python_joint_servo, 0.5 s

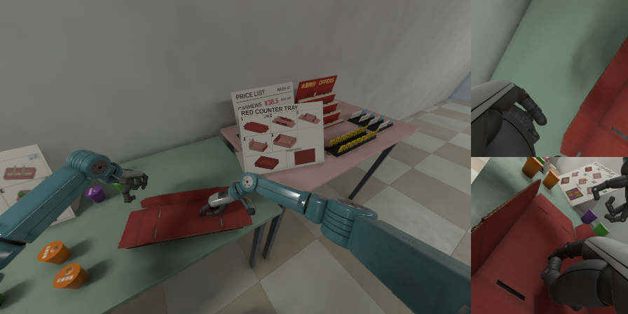R joints 59 12 -73 60 96 -46 -60, 501 39 797, 1 19 -98, 8 98 19, 0, tips 33 78 94, 29 110 121, 5 40 64. L joints 49 44 -37 87 51 -77 13, 549 325 893, -21 4 -98, -96 17 21, 27, tips 16 -18 106, 16 -76 108, 6 -44 74. Torso joints 321. Base. Camera 145 -8 1387, 77 -7 -64, -9 -100 0
right.servo_j([1.030, 0.216, -1.281, 1.050, 1.672, -0.797, -1.048])
right.gripper.move(0.000)
right.move_thumb(0.033, 0.078, 0.094)
right.move_index(0.029, 0.110, 0.121)
right.move_middle(0.005, 0.040, 0.064)
left.servo_j([0.853, 0.776, -0.650, 1.514, 0.891, -1.344, 0.233])
left.gripper.move(0.027)
left.move_thumb(0.016, -0.018, 0.106)
left.move_index(0.016, -0.076, 0.108)
left.move_middle(0.006, -0.044, 0.074)
torso.move(0.321)
base.move(0.000, 0.000, 0.000)

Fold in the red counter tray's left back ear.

right.servo_j([1.045, 0.185, -1.344, 1.003, 1.600, -0.805, -0.994])
right.move_index(0.025, 0.075, 0.126)
left.servo_j([0.774, 0.765, -0.661, 1.482, 0.858, -1.243, 0.215])
left.gripper.move(0.045)
left.move_thumb(0.017, -0.004, 0.123)
left.move_index(0.015, -0.086, 0.123)
torso.move(0.320)
